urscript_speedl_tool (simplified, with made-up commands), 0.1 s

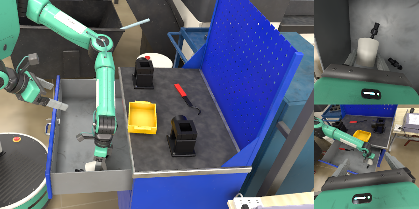R -235 661 817, 65 62 44, 57 -1 -82, 110. L -108 1079 893, -11 97 -20, -3 20 98, 58. Camera 1809, 8 62 78, 99 -13 0

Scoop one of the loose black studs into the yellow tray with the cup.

right: speedl(in_tool([0.000, 0.000, 0.000, 0.00, 0.00, 0.00]), a=5)
right: rq_move(0)
left: speedl(in_tool([0.018, 0.005, 0.023, 0.00, 0.00, 0.00]), a=5)
left: rq_move(144)
